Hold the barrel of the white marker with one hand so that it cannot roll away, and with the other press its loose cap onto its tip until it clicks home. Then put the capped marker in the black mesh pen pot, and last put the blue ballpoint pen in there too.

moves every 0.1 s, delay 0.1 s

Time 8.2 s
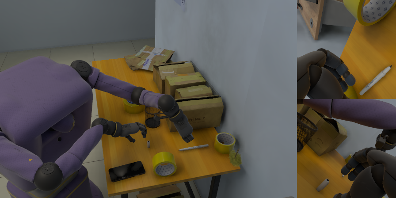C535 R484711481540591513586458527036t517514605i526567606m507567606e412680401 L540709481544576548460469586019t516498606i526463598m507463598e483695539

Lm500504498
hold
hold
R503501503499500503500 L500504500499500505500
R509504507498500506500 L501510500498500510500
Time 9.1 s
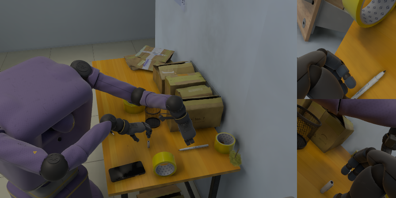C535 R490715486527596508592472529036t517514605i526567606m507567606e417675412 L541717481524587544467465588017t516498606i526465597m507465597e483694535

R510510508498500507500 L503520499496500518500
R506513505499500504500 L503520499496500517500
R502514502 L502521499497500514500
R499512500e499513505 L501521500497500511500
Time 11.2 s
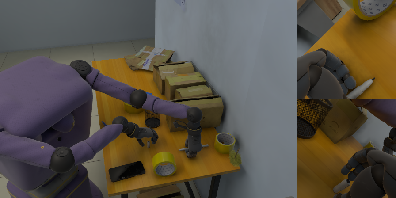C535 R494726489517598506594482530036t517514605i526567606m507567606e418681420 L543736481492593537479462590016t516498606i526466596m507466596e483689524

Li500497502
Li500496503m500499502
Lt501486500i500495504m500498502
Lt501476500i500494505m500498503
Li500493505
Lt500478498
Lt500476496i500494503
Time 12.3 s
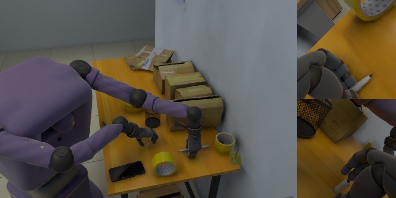C535 R494726489517598506594482530036t517514605i526567606m507567606e418681420 L543735481492593537479462590004t516481607i526462598m507462598e483689524

hold
hold
hold
Rt500505500i500495500m500495500
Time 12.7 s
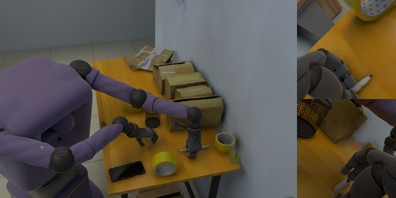C535 R494726489517598506594482530036t517514605i526567606m507567606e418681420 L543735481492592537479462590003t516482607i526464597m507464597e483689524

hold
hold
Rt500504500i500495500m500495500
Ri500495500m500495500
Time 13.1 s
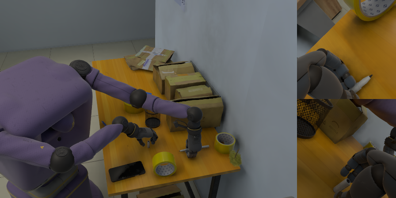C535 R494726489517598506594482530027t517519605i526562606m507562606e418681420 L543735481492592537479462590003t516482607i526464597m507464597e483689524

Rt500503500
Rt500503500i500495500m500495500
Rt500503500i500495500m500495500
Rt500503500
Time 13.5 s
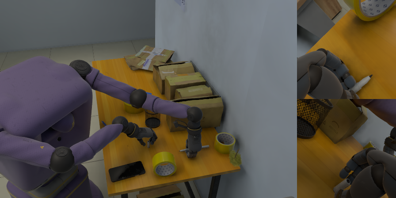C535 R494726489517598506594482530018t517522605i526556606m507556606e418681420 L543735481492592537479462590003t515482607i526464597m507464597e483689524

Rt500503500i500495500m500495500
Rt500504500i500495500m500495500
hold
Rt500499500i500495500m500495500
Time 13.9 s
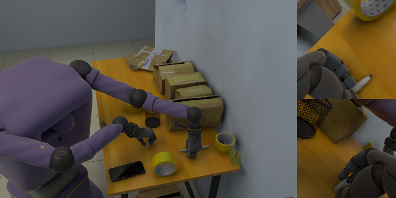C535 R494726489517598506594482530008t517526605i526550606m507550606e418681420 L543735481492592537479462590003t515482607i526464597m507464597e483689524

Ri500495500m500495500
hold
Rt500508498i500497498m500499499
Rt501517496i500493496m500498498
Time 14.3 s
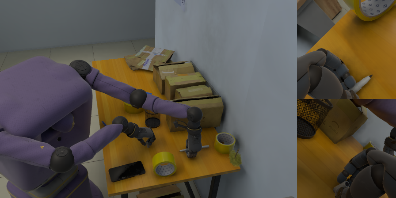C535 R494726489517598506594482530006t517524605i526545606m507545606e418681420 L543735481492592537479462590003t515482607i526464597m507464597e483689524

Rt501514496i500495496
Rt501512497i500492496m500497498
Ri500491495m500496498
Rt501512497i500490495m500494498
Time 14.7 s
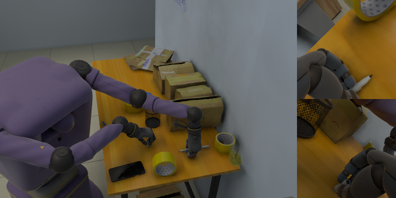C535 R494726489517598506594482530001t517529605i526546606m507546606e418681420 L543735481492592537479462590003t515482607i526464597m507464597e483689524

Rt501512496
Rt501513496i500490495
R499496500 L498499501499500500500
R499482499 L497484501
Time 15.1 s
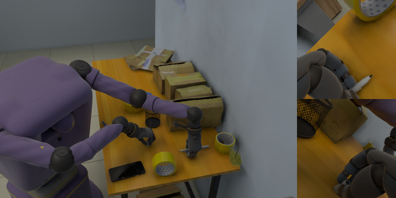C535 R494726489517598506594482530000t517529605i526545606m507545606e418681420 L543735481492592537479462590003t515482607i526464597m507464597e483689524

R497466499499499498500 L494465500498500501500
R490455496498496494500 L485453499495499504500t502479495i500502500m500503499
R483452492498493490500 L475453499493499507500i500504500m500505499
R479453490497491487500t501514495i500490495 L468458498491499510500i500505499m500507498
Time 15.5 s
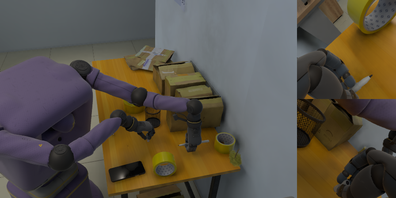C535 R491709487525597505590475535000t517529605i526545606m507545606e418672413 L538718480487594531480467592002t516481607i526463598m507463598e484688529

R478456490497490486500t502517494i500489494m500494498e491486469 L464461497490499512500i500508498m500509497
R478457490497489486500t502519493i500487493m500494497e489487470 L463462498490498512500t501479495i500509496m500510495e501503514
R478458489496489486500t502520492e488485471 L463462498490498512500t500478495i500509495m500511494e503497520
R477457489496489485500t502520492i500486492m500492496 L463462498489499512500e504494522
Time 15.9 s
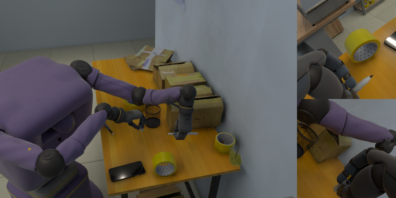C535 R482690482545589505576459551000t517530605i526545606m507545606e413665399 L522702478470594516483478596002t516483607i526465599m507465599e485690536

R477458489496490485500 L463462497489499513500e504492522
R478458489496490485500t502514496i500490495m500494498 L463462496489498513500e503490522
R478457490497489485500m500495498 L463462496489498513500e502491521
R478458489497489486500 L463462497489498512500e501496514
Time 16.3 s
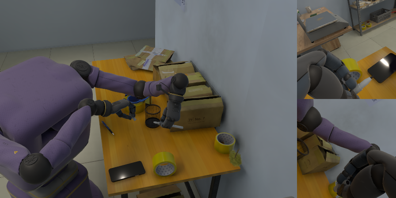C535 R474673478561579508558448562000t517529605i526545606m507545606e406657388 L507688476455590502484490598002t516484607i526466598m507466598e486686547

R478459488497490486500t502515494i500489494m500494497 L464464496489498512500e499503507
R478458489496490485500t502514495i500490495 L467468496490499511500
R481462490496490486500 L472472498492499510500
R494480494498493491500 L479478498494499507500
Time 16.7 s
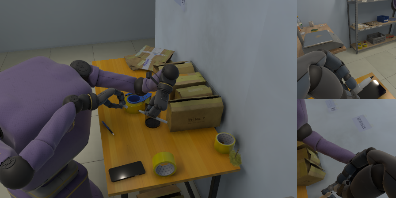C535 R466655474575564515535441573000t517529605i526545606m507545606e398650379 L492673474442580488482502598002t516484607i526466598m507466598e485688549

R507498498499496495500 L485486498496500505500
R509504500 L493493499
L497497500499500501500
hold
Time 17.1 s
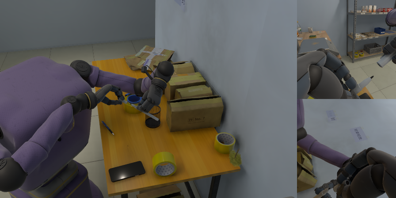C535 R468653473579559518527441576000t517529605i526545606m507545606e397651379 L488668474437576483481506598002t516484607i526466598m507466598e485689549

hold
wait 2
L499499500
L500499500
hold
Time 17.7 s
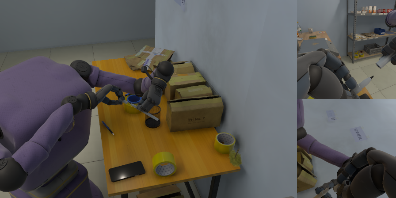C535 R467653473579559518527441576000t517529605i526545606m507545606e397651379 L488668474437576483481506598002t516484607i526466598m507466598e485689549

hold
hold
R501501504499501501500
R504503508497503502500
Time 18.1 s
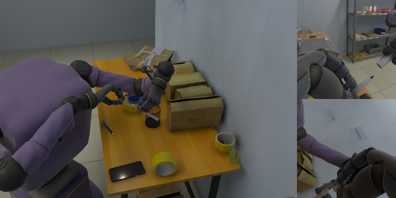C535 R468654474578560517528441576000t517529605i526545606m507545606e398650380 L488668474437576483481506598002t516484607i526466598m507466598e485689549

R506504507
R506505504499501501500
R506505502499501501500 L498499499
R506505501
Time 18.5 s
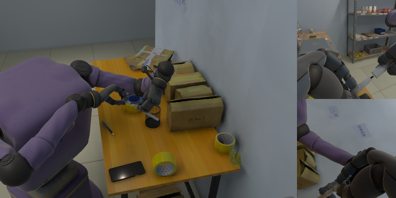C535 R471656476577562514531444577000t517529605i526545606m507545606e401650383 L488668474437576483481506598002t516484607i526466598m507466598e485689549

R506505501
R506505501
R506505501
R505505501
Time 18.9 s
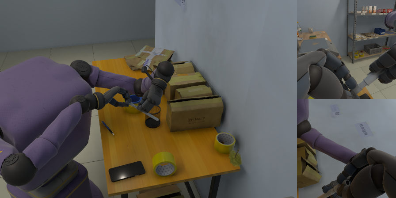C535 R474659476577562513532444577000t517529605i526545606m507545606e403652384 L488668474437576483481506598002t516484607i526466598m507466598e485689549

R504504501
R503503500
R503503500
R504504500t502517493i500489494
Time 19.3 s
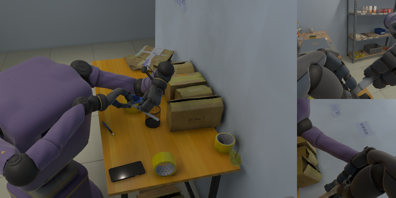C535 R476661477577562514531444577000t517529605i526545606m507545606e404653385 L488669474437576483481506598002t515484607i526466598m507466598e485689549

R504504500t502519492i500488493
R505505499t503521492i500487493m500493497
R506505499t503521492 Lt504476495i500498498m500499497
R506505500 Li500496499m500497498
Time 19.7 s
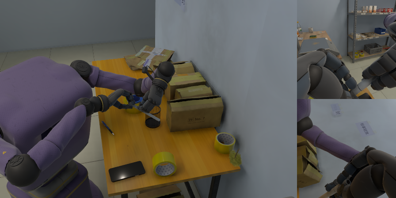C535 R478662477577562514531444577000t517530605i526544606m507544606e404654386 L489669474437576483481506598002t513484607i526466598m507466598e485689549

Li500494499m500496498
Lt509479495i500498497m500500496
R497499499 Lt510481496i500504495m500507494
R493496499 Lt512483496i500510494m500512493
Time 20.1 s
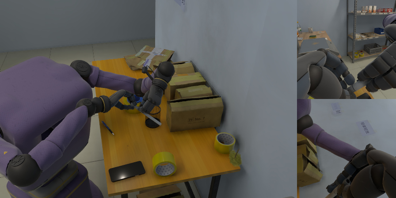C535 R478662476577562513532444577000t517530605i526545606m507545606e404655386 L488669474437576483482506598004t513478607i526458598m507458598e485689549

R491494500
R492493501
R494495501
Lt500479495i500504500m500505499
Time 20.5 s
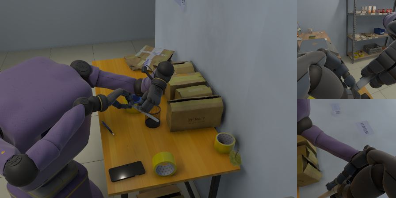C535 R476661476577562513532444577000t516530605i526545606m507545606e403653385 L487668474437576483482507598003t520481607i526463597m507463597e485689549

Lt497479495i500506500m500507499
Lt494478494i500508499m500508499
Rt502515494i500489494m500494497 Lt493478494i500509498m500509498
R498499501t500505498i500496498m500498499 Li500510495m500511494
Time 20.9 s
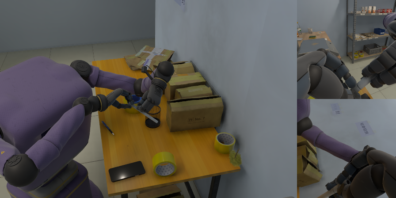C535 R476661476577562513532444577000t517530605i526545606m507545606e403653385 L488668474437576483482507598002t518482607i526464600m507464600e485689549

R500499501t499498500i500501500m500501500 Lt493477494i500510491m500511490
R500499501t499497500i500504500m500504500
Rt499496500i500505500m500505500
Rt500484500i500519499m500518500 Lt501477495i500497498m500498498
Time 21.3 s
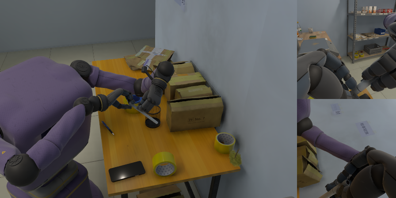C535 R476661477577562513532444577006t517527605i526548606m507548606e404654385 L488668474437576483481506598002t515483607i526466598m507466598e485689549

Rt500483500i500523499m500524499 Li500495499m500496498
Rt500488500i500518500m500517500 Lt500477495i500494500
Rt500496500i500507500m500507500 Li500500496m500502495
Li500505495m500508494
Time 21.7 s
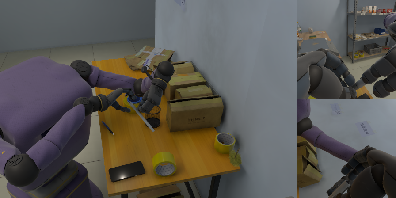C535 R476661477577562513532444577041t516512605i526569606m507569606e404654385 L488668474437576483481506598000t516467605i526460598m507460598e485689549

Lt500493497i500505498m500507497
Li500505499m500506499
Li500504500
Lt500492497m500504499
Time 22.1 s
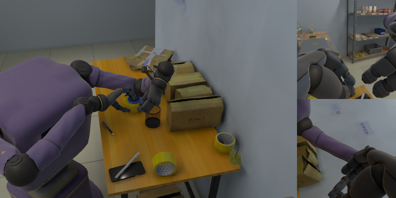C535 R476661477577562513532444577039t517513606i526568606m507568606e404654385 L488668474437576483481506598000t516469605i526462598m507462598e485689549

hold
hold
R486489496
R474481491 L498499500
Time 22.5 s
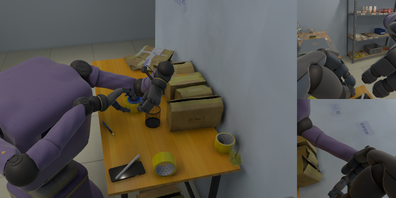C535 R473658475577562513531444577039t517513606i526568606m507568606e402652384 L488668474437575483481506598000t516469605i526462598m507462598e485689549

R472484477500502500500 L496504497503497498500
R476493462500504500500 L496510494506495497500
R481500454500505500500 L494516490509493496500
R485505452500506500500 L493520487512490494500
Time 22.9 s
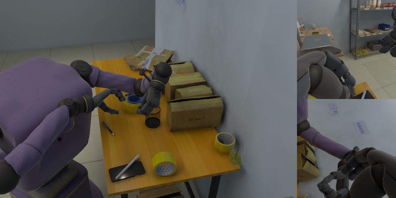C535 R464656461578562509535444575039t517513606i526568606m507568606e390650372 L487673471441579485475499597000t516469605i526462598m507462598e485689550

R487507452500506500500 L492523487513489493500
R487506451500506500500 L492523487513489493500
R487506451500505500500 L492524486513489493500
R488506452500505500500 L492524486514489493500
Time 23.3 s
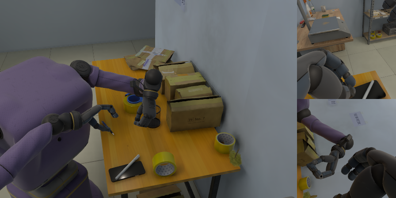C535 R459659439579562503542444571039t517513606i526568606m507568606e371654362 L484685465451587493458483589000t516469605i526462598m507462598e485688547

R488506452500506500500 L492524486514489493500
R487506452500506500500e456500490 L492524486513488493500
R487506452500506500500 L492525486513489494500
R488506453500505500500 L492525486513489494500
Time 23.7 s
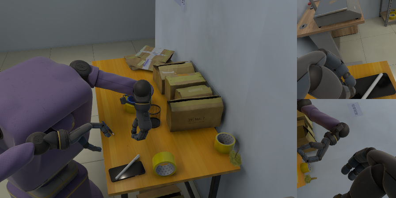C535 R454663415579561495548443567039t517513606i526568606m507568606e351655357 L481698459461592506440469574000t516469605i526462598m507462598e486688540

R490505459500505500500e466493499 L492524486513489493500e501492479
R491504465500504500500e473488501 L493523487513489493500e503484481
R492502475500503500500e481489502 L494519490511491494500e502484482
R495502483500503501500e489492502 L495516492508493496500e500492483
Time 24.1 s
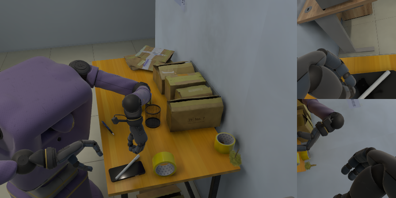C535 R451665401579561491551443564039t517513606i526568606m507568606e338651357 L479707454467593517428464559000t516469605i526462598m507462598e486683531

R498500492 L496511494506495497500e499496486
L497508496505496497500e499496489
L499503498e500496494
hold
